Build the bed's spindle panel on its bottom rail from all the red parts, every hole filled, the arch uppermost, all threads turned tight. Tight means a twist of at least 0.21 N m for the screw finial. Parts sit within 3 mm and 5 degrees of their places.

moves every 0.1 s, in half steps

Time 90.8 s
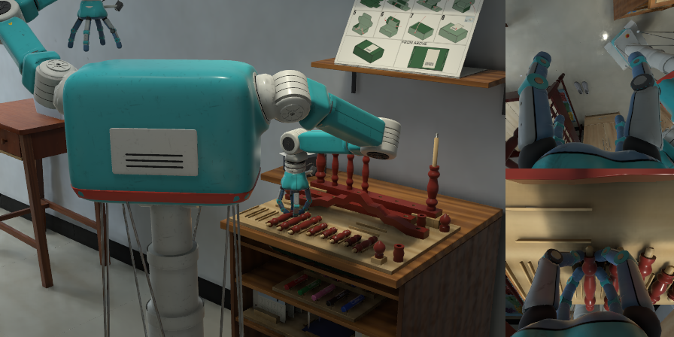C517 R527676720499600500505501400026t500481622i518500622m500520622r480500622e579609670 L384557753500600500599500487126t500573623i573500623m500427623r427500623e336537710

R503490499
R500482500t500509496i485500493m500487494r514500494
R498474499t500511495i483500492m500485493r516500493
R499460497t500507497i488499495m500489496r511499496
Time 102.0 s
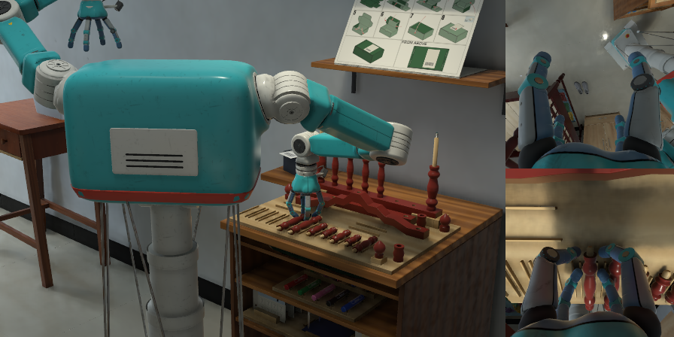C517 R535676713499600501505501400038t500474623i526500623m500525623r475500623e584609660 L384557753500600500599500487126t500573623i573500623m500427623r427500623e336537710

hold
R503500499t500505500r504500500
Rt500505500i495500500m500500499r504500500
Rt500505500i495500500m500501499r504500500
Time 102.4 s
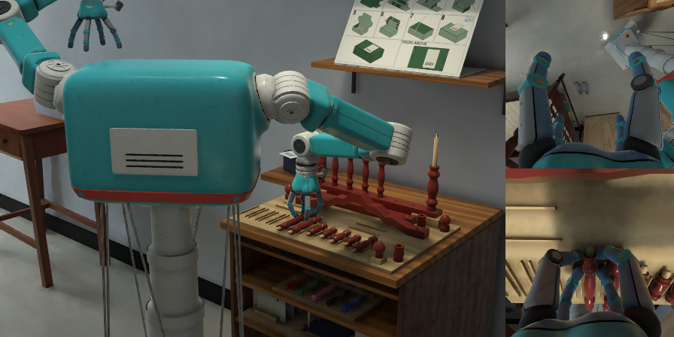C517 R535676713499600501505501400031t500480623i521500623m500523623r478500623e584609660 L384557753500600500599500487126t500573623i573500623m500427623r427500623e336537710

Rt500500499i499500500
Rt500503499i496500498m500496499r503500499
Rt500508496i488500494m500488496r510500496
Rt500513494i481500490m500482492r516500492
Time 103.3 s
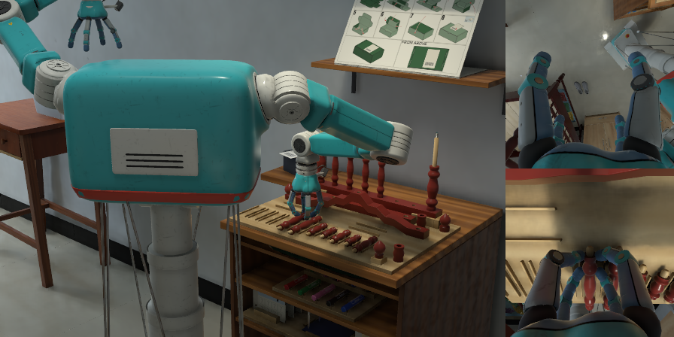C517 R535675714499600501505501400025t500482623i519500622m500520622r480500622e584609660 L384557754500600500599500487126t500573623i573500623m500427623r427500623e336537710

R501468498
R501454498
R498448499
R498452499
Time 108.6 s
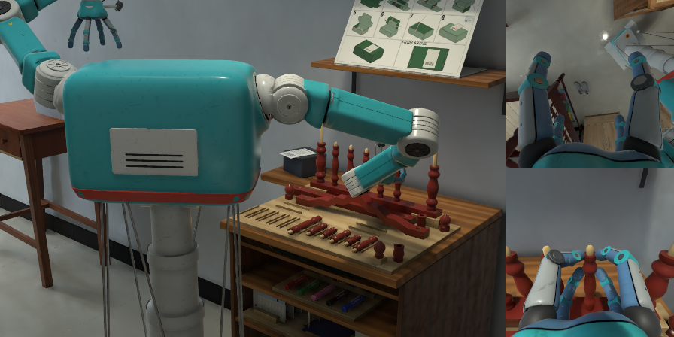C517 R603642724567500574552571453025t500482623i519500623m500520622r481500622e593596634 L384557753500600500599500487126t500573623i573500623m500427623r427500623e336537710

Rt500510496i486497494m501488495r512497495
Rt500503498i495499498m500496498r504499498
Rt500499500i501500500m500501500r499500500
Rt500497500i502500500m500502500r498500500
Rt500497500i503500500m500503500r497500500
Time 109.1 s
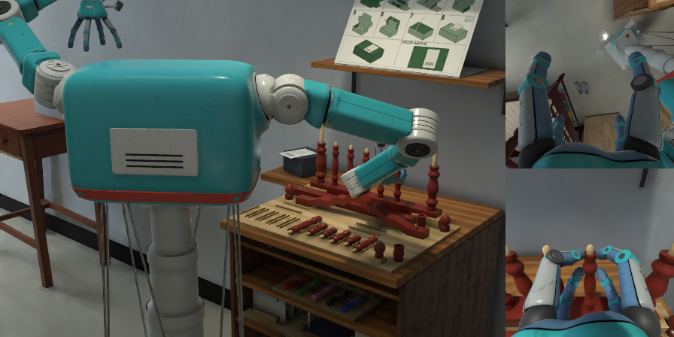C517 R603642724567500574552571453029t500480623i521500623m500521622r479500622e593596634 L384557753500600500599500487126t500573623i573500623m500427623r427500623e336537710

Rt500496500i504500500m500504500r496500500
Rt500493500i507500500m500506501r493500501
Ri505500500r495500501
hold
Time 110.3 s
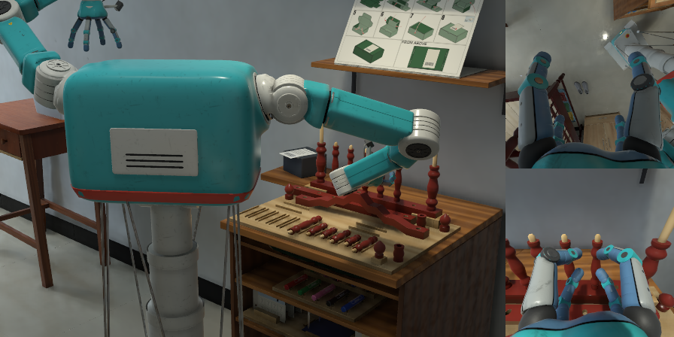C517 R591642718567508574548571449032t500477622i522500621m500522621r478500621e593597632 L384557753500600500599500487126t500573623i573500623m500427623r427500623e336537710

R401512504475500524500
R400514512472500525500i506500502
R400516512472500525500
R409516505472500525500
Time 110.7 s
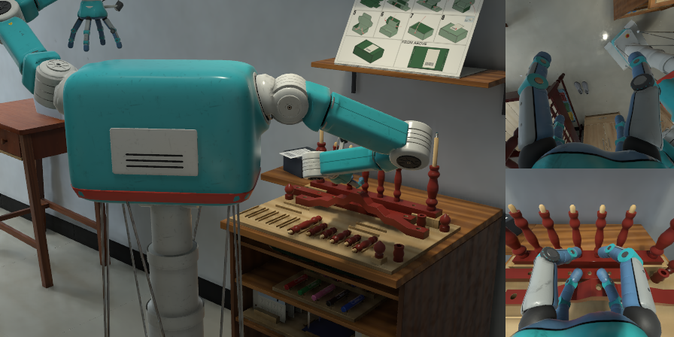C517 R570646720563534570535567435037t500475623i525500623m500525623r475500623e590606638 L384557753500600500599500487126t500573623i573500623m500427623r427500623e336537710

R422518500472500525500
R440520492472500525500
R457522484472500525500
R473526476472500525500
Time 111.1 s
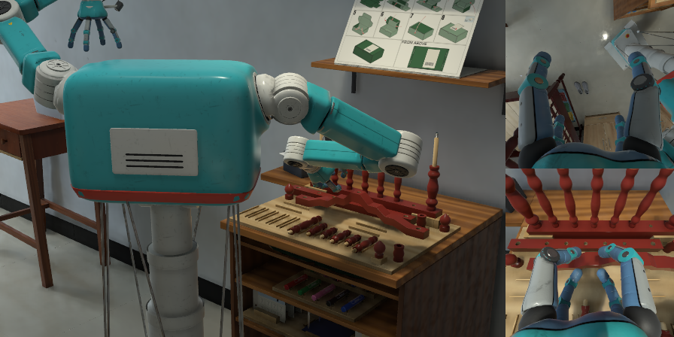C517 R557651719555556561525559423037t500475623i526500623m500525623r474500623e586612645 L384557754500600500599500487126t500573623i573500623m500427623r427500623e336537710

R484528470471500527500
R492528468471500527500
R496526468472500525500
R494524472472500525500
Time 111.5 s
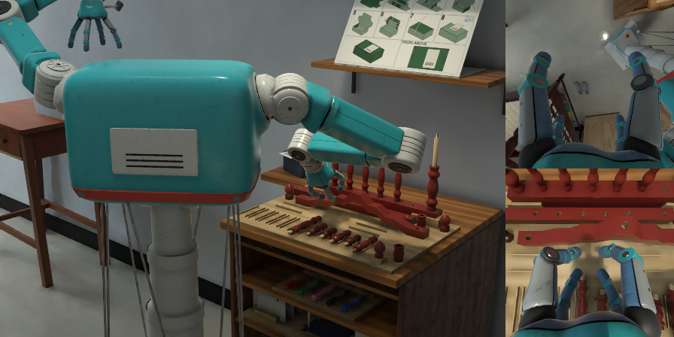C517 R553659711540580545514543411037t500475623i526500623m500525623r474500623e588608642 L384557753500600500599500487126t500573623i573500623m500427623r427500623e336537710

R493522475472500525500e506488490
R488518482472500525500
R484514487472500525500
R481510494472500525500
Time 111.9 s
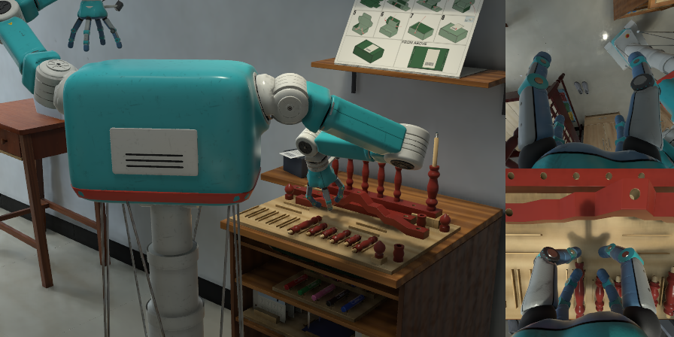C517 R550663707526592530508528404037t500475623i526500623m500525623r474500623e589606642 L384557753500600500599500487126t500573623i573500623m500427623r427500623e336537710

R477508497471500527500
R476504501472500525500
R478502502476500522500
R482502501480500518500
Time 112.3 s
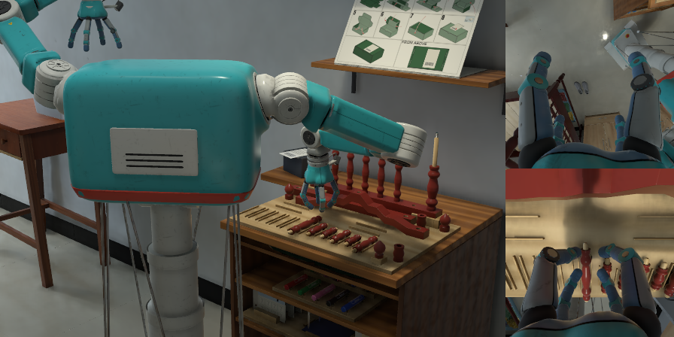C517 R545666707505600507505507400037t500475623i526500623m500525623r474500623e588607647 L384557754500600500599500487126t500573623i573500623m500427623r427500623e336537710

R487500501486500512500
R492498499493500506500
hold
hold
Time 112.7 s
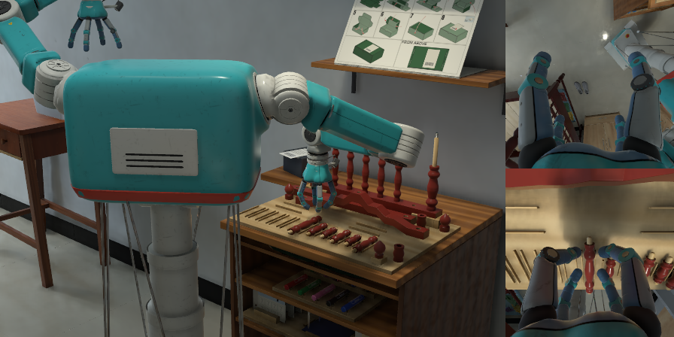C517 R543666707500600501505501400037t500475623i526500623m500525623r474500623e588607649 L384557753500600500599500487126t500573623i573500623m500427623r427500623e336537710

R500514500
R500530500
R500534500
R501530498
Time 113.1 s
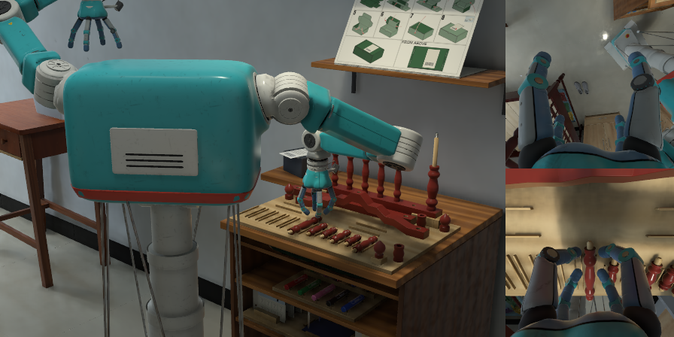C517 R543671707500600501505501400037t500475623i526500623m500525623r474500623e586610649 L384557754500600500599500487126t500573623i573500623m500427623r427500623e336537710

R501526498
R499522497
hold
R501502498
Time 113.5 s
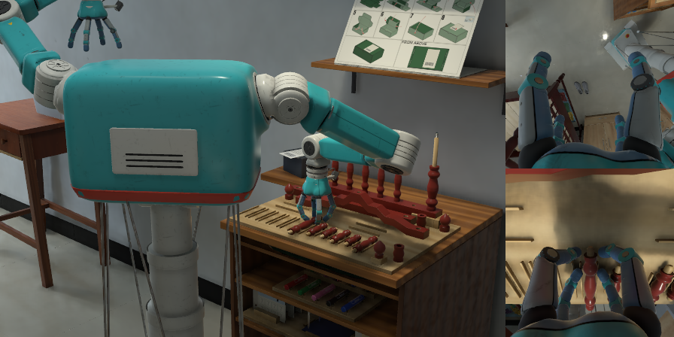C517 R542676707499600501505501400037t500475623i526500623m500525623r475500623e585612648 L384557753500600500599500487126t500573623i573500623m500427623r427500623e336537710

hold
R503500499500500500500
hold
Rt500503500i496500500m500496500r503500501
Rt500504500i495500500m500495500
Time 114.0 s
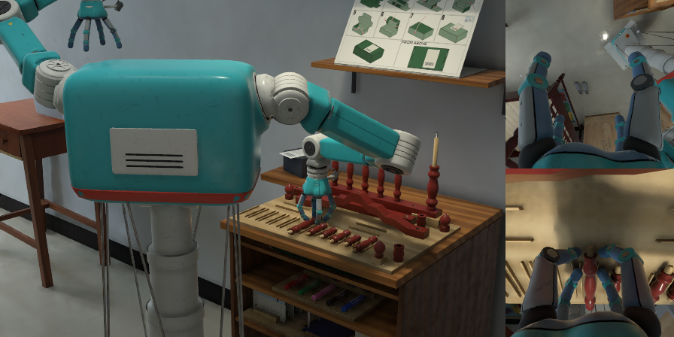C517 R542676707499600501505501400037t500475623i526500623m500525623r475500623e586612648 L384557753500600500599500487126t500573623i573500623m500427623r427500623e336537710

Rt500504500i495500500r504500500
Rt500504500i495500500m500500499r505500500
Rt500504500i495500500m500500499r506500500
Rt500499500i499500500
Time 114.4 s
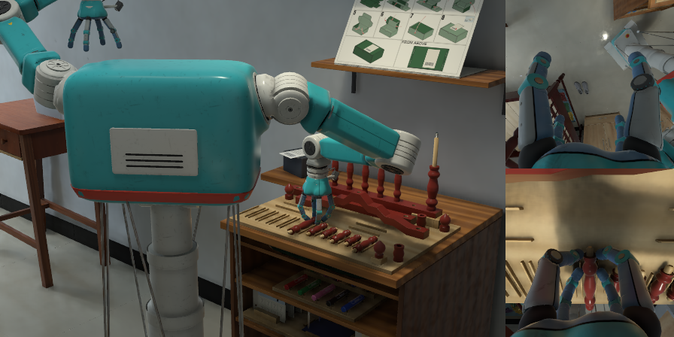C517 R542676707499600501505501400032t500480623i521500624m500524623r478500623e586612648 L384557753500600500599500487126t500573623i573500623m500427623r427500623e336537710

Rt500501500i498500499m500499500r501500500
R503502499t500505498i490500496m500491498r508500497
Rt500511495i483500492m500484494r515500493
Rt500514493i478500489m500480491r520500490
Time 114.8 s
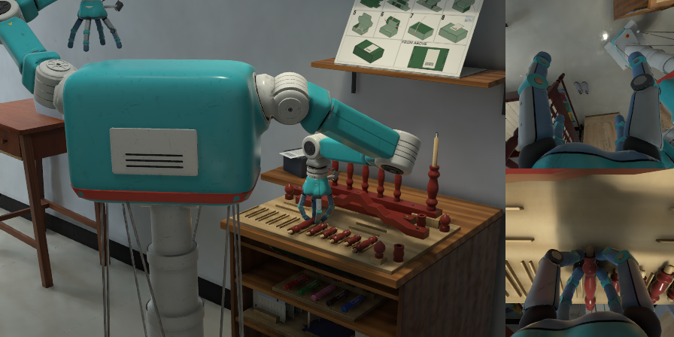C517 R542676707499600501505501400028t500480623i520500623m500522623r479500623e586612648 L384557753500600500599500487126t500573623i573500623m500427623r427500623e336537710

Ri480500490m500483492
R503496499t500512494
R503492499
R500482500t500510496i484500492m500487494r515500493
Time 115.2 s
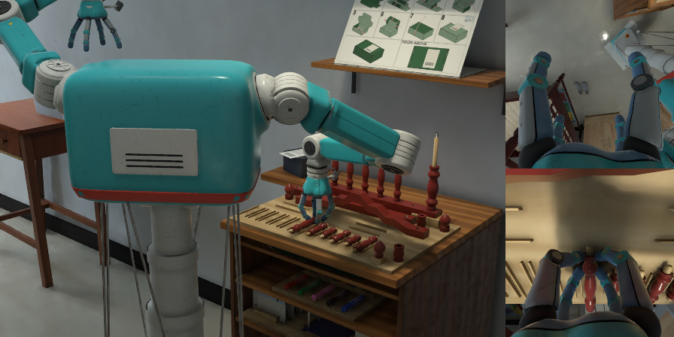C517 R543676707499600501505501400025t500482622i518500623m500520622r480500622e586612648 L384557753500600500599500487126t500573623i573500623m500427623r427500623e336537710

R500474500t500507498i486500494m500490496r512500495
R500460500e506490500
R499450497t500507497
R501450498t500508496
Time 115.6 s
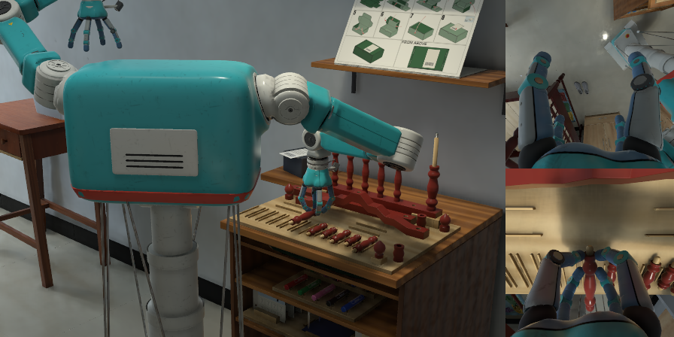C517 R543668707499600501505501400025t500482623i519500623m500520622r480500622e587609649 L384557754500600500599500487126t500573623i573500623m500427623r427500623e336537710

R500458500
R498474499
hold
R501496498
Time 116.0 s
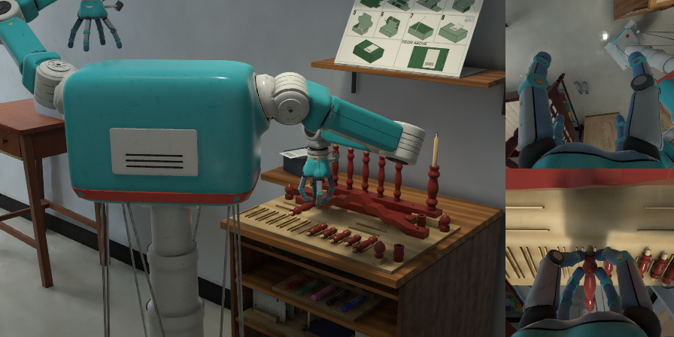C517 R543663707499600501505501400025t500482622i519500623m500520622r480500622e588606649 L384557753500600500599500487126t500573623i573500623m500427623r427500623e336537710

hold
R503496499
R513488501506500496500
R525478502513500490500
R537464505518500484500
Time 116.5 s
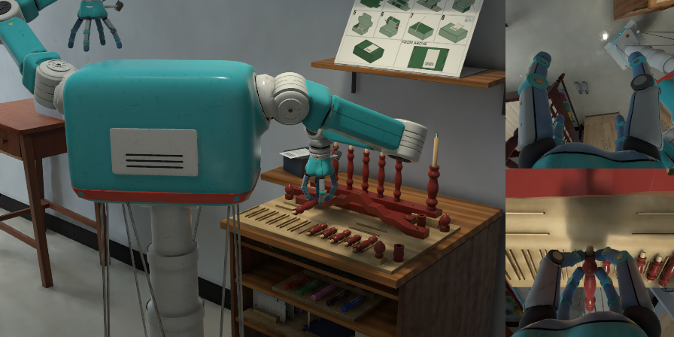C517 R545660707503600506505505400025t500482622i519500623m500520622r480500622e590604648 L384557754500600500599500487126t500573623i573500623m500427623r427500623e336537710

R547456507521500481500
R553452507524500478500
R556452506527500477500
R556450506527500477500
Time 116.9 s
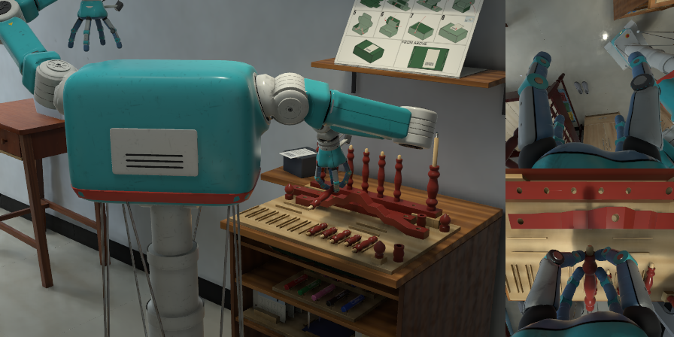C517 R557651709519595523507522403025t500482622i519500623m500520622r480500622e594593642 L384557754500600500599500487126t500573623i573500623m500427623r427500623e336537710

R556452506527500477500e512456462
R556456506527500477500e509454463
R556462506525500476500e507454468
R558464507526500474500e504456469
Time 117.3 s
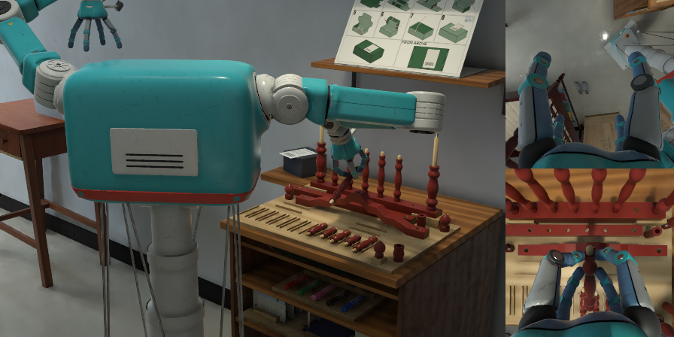C517 R568642711533586539511537408025t500482622i519500623m500520622r480500622e596583634 L384557753500600500599500487126t500573623i573500623m500427623r427500623e336537710

R556468506528500475500
R556472506527500477500i486499493r512499495
R557476504527500477500
R557478504527500477500
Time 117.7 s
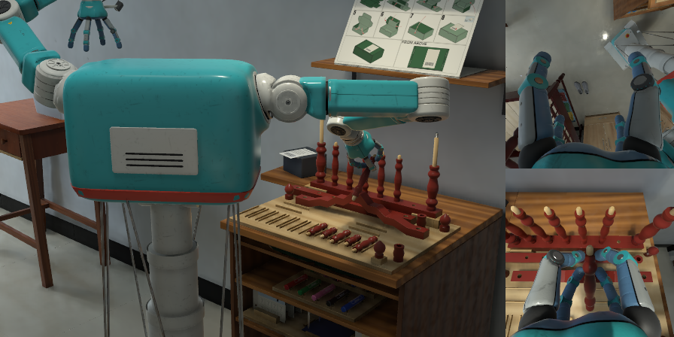C517 R581636713548569554520552417025t500482622i519500623m500520622r480500622e596574628 L384557753500600500599500487126t500573623i573500623m500427623r427500623e335537710

R557480504527500477500
R557486504527502477500
R555490503528502475500i486499493m499490495r512499495
R551496502526500474500i486499493m499490495r512499495
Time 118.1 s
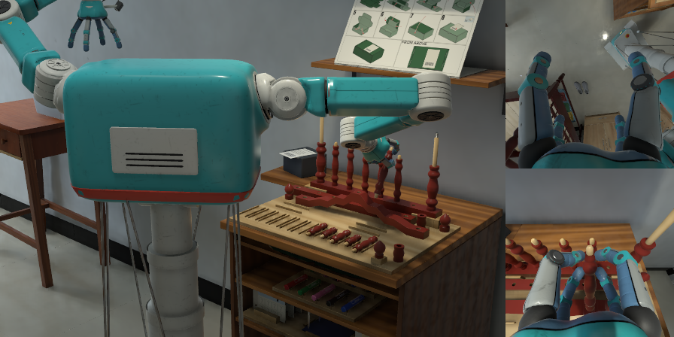C517 R595632715560544567531565430025t500482622i519500623m500520622r480500622e596574624 L384557753500600500599500487126t500573623i573500623m500427623r427500623e335537710

R550502499525500476500i486499493m499490495r512499495
R550506499527500477500i486499493r512499495
R549510497527500477500i486499493m499490496r512499495
R545510497527500477500i486499493m499490496r512499495
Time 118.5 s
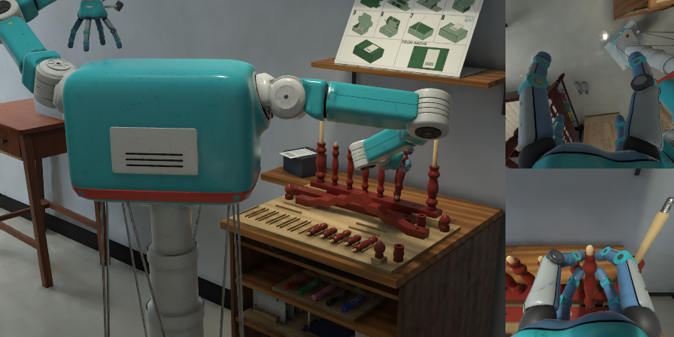C517 R605632715565522573541570442025t500482622i518500623m500520622r480500622e595583619 L384557753500600500599500487126t500573623i573500623m500427623r427500623e335537710

R540510497524500480500i486499493m499490496r512499495
R533508499518500484500i486499493m499490496r512499495
R522506498512500488500i486499493m499490496r511498495
R512502498508500492500i486498493m499490496r511498495
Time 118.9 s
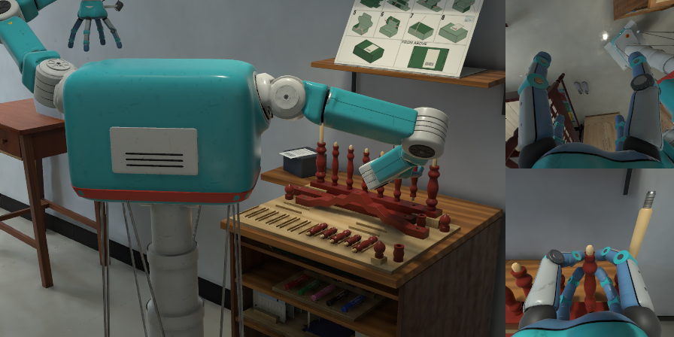C517 R613635714567502574551572452025t500482622i518500623m500520622r480500622e593592617 L384557753500600500599500487126t500573623i573500623m500427623r427500623e335537710

Ri486498493m499490496r511498495
Ri486498493m499490496r512498495
Ri486498493m499490496r512498495
Ri486498493m499490496r511498495
R499502497i486498493m499490496r511498495
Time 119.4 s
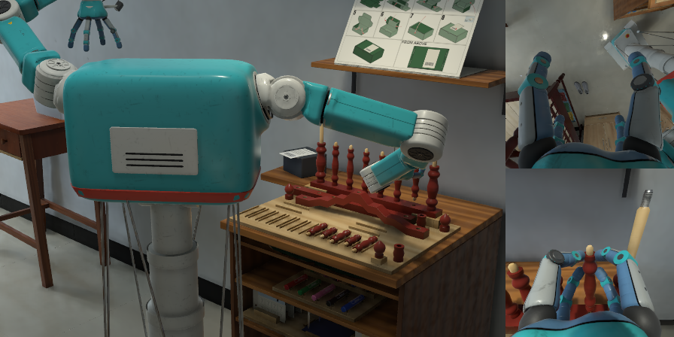C517 R614635714567499574552572454025t500482622i518500623m500520622r480500622e592593617 L384557753500600500599500487126t500573623i573500623m500427623r427500623e335537710

R499506497i486498493m499490496r511498495
R499508497i486498493m499490496r511498495
R499508497502500501500i486498493m499490496r511498495
R499510497i486498493m499490496r512498495
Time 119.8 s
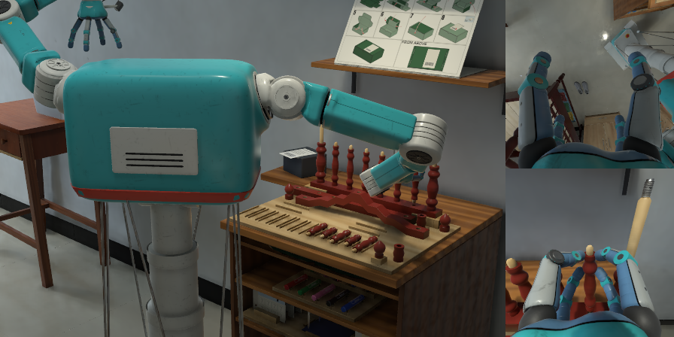C517 R614637714567498574552572454025t500482622i518500623m500520622r480500622e592595617 L384557753500600500599500487126t500573623i573500623m500427623r427500623e335537710

R499510497i486498493m499490496r512498495
R498508499i486498493m499490496r511498495
R498508499i486498493m499490496r511498495
R500508500i486498493m499490496r512498495
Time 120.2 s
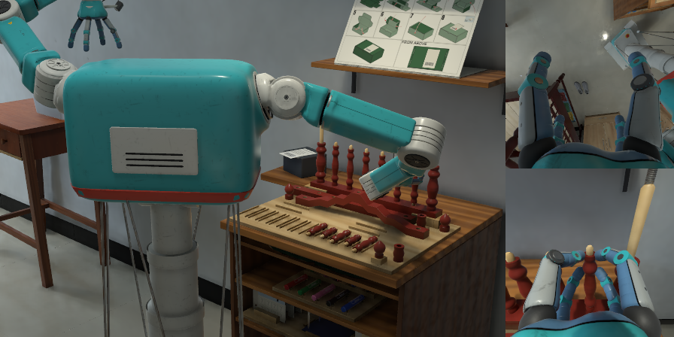C517 R613640714567498574552572454025t500482622i518500623m500520622r480500622e591598617 L384557753500600500599500487126t500573623i573500623m500427623r427500623e335537710

R501508498i486498493m499490496r512498495
R501508498i486498493m499490496r512498495
R499508497i486498493m499490496r512498495
Ri486498493m499490496r512498495
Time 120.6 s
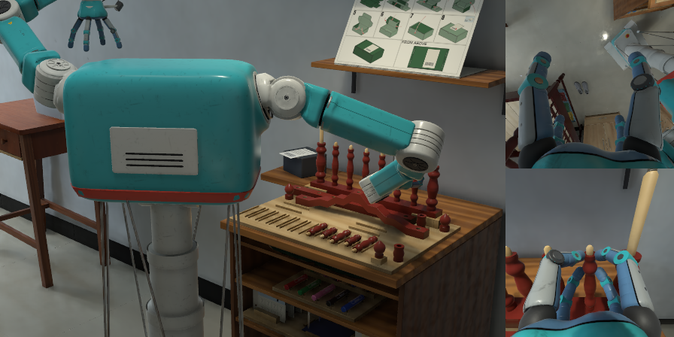C517 R614642714567498574552572455025t500482622i518500623m500520622r480500622e591599617 L384557753500600500599500487126t500573623i573500623m500427623r427500623e335537710

Rt500508496i486498493m499490496r511498495
Ri486498494m499490496r511498496
Ri486498494m498490496r511498496
Rt500507497i489498495m499492497r509498496
R500500500t500502499i496499499m500497499r503499499
Rt500499500i501500500m500501500r499500500
Rt500498500i502500500m500502500r498500500
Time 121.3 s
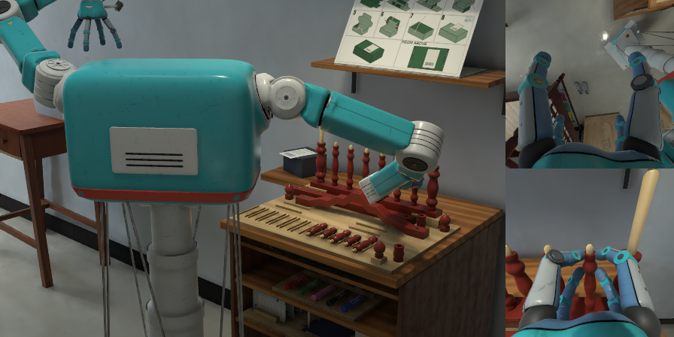C517 R613642714567498574552572455026t500481623i520500623m500520622r480500623e590600617 L384557753500600500599500487126t500573623i573500623m500427623r427500623e335537710

Rt500497500i503500500m500504500r496500500
Rt500496500i504500499m500505500r495500500
Rt500493500i507500499m500506500r494500500
Ri506500500m500504501
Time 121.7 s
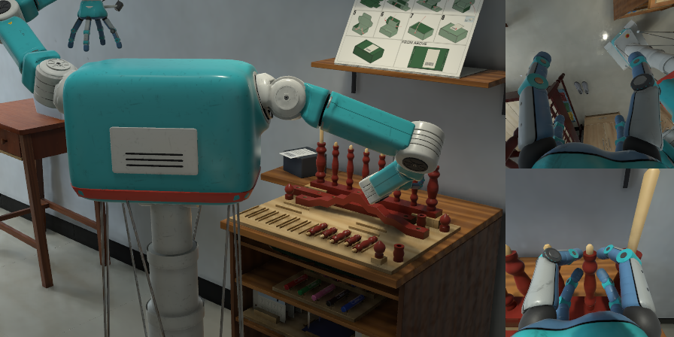C517 R613642714567498574552572454035t500476623i524500623m500525622r476500623e590600617 L384557753500600500599500487126t500573623i573500623m500427623r427500623e335537710

hold
hold
Rm500501500
Rr499500500
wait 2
R487496484t500491500i509500500m500509500r491500500
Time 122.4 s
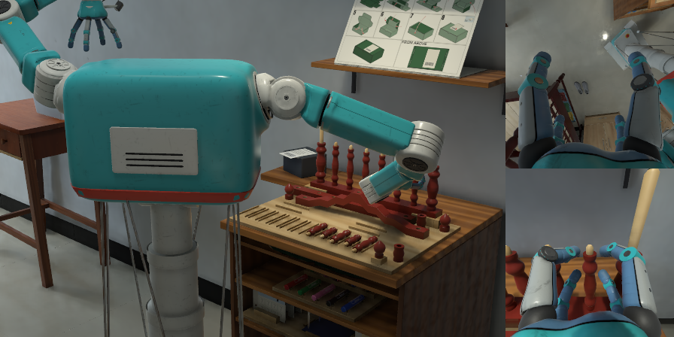C517 R613642714567498574552572455042t500472623i528500623m500528623r472500623e590600617 L384557753500600500599500487126t500573623i573500623m500427623r427500623e335537710

R473490467499500502500
R461476464499504513500
R458464472499506523500
R464458487500508530500
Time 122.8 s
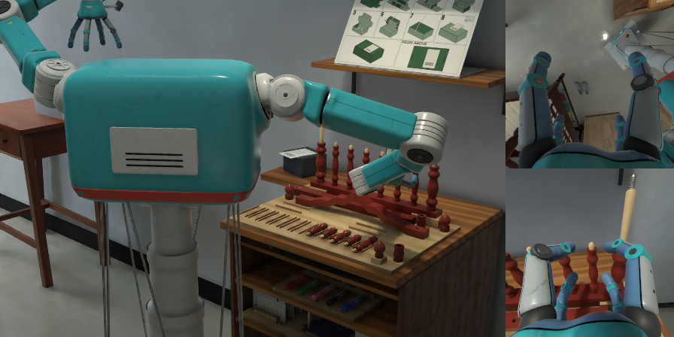C517 R605637707569507572542577453059t500464623i536500623m500536623r464500623e591594613 L384557753500600500599500487126t500573623i573500623m500427623r427500623e335537710

R472454499499508534500
R476452505498508536500
R476452505498510536500e511446509
R476456505498510536500e509448510
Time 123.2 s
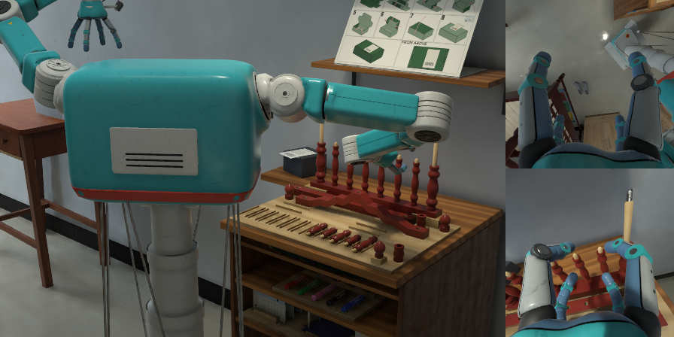C517 R600629708569524568520584450060t500464623i537500623m500537623r464500623e594582614 L384557753500600500599500487126t500573623i573500623m500427623r427500623e335537710

R478458506498510536500e505442513 Le500502500
R478462506496510535500e503446514 Le500500500
R479468504496512535500
R479476504496514535500
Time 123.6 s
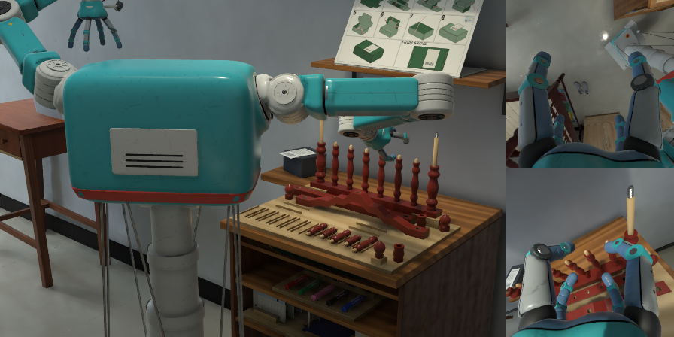C517 R595621709564546562490585448060t500464623i537500623m500537623r464500623e595571617 L384557753500600500599500487126t500573623i573500623m500427623r427500623e336537710

R479482504496516535500
R478490506494516534500
R481496505495518533500
R482502506493520532500
